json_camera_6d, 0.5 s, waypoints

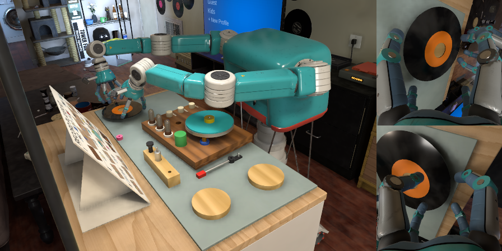R -328 -115 1322, 25 93 28, 6 -30 95, 66, tips 0 -40 123, 40 0 123, 0 40 123, -39 0 123. L -245 -98 1228, -42 43 80, -90 -32 -30, 126, tips 0 73 123, 72 0 123, 0 -73 123, -72 0 123. Base. Camera 584, -6 -87 -49
{"right": {"position": [-0.328, -0.115, 1.322], "rotation": [-0.967, 0.221, 0.127, 0.055, -0.304, 0.951], "gripper": 0.066, "thumb": [0.000, -0.040, 0.123], "index": [0.040, 0.000, 0.123], "middle": [0.000, 0.040, 0.123], "ring": [-0.039, 0.000, 0.123]}, "left": {"position": [-0.245, -0.098, 1.228], "rotation": [-0.123, 0.846, -0.519, -0.900, -0.315, -0.300], "gripper": 0.126, "thumb": [0.000, 0.073, 0.123], "index": [0.072, 0.000, 0.123], "middle": [0.000, -0.073, 0.123], "ring": [-0.072, 0.000, 0.123]}, "base": [0.000, 0.000, 0.000]}

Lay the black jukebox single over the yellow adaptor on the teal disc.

{"right": {"position": [-0.323, -0.095, 1.328], "rotation": [-0.967, 0.221, 0.127, 0.055, -0.304, 0.951], "gripper": 0.066, "thumb": [0.000, -0.040, 0.123], "index": [0.040, 0.000, 0.123], "middle": [0.000, 0.040, 0.123], "ring": [-0.040, 0.000, 0.123]}, "left": {"position": [-0.248, -0.080, 1.243], "rotation": [-0.123, 0.844, -0.522, -0.901, -0.315, -0.297], "gripper": 0.126, "thumb": [0.000, 0.073, 0.123], "index": [0.073, 0.000, 0.124], "middle": [0.000, -0.073, 0.123], "ring": [-0.073, 0.000, 0.124]}, "base": [0.000, 0.000, 0.000]}
